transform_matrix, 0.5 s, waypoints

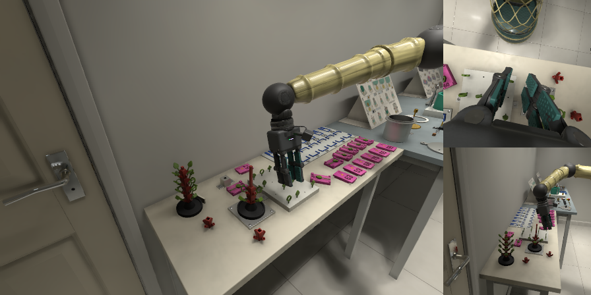R 697 18 129, -30 6 -95, 18 98 0, 30. Camera 400 473 506, 72 -52 -46, -61 -79 -7
matrix: -0.935 0.183 -0.304 0.697 0.175 0.983 0.056 0.018 0.309 0.000 -0.951 0.129; gripper: 0.030

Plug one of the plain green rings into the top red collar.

matrix: -0.937 0.046 -0.346 0.690 0.044 0.999 0.015 0.007 0.346 -0.001 -0.938 0.055
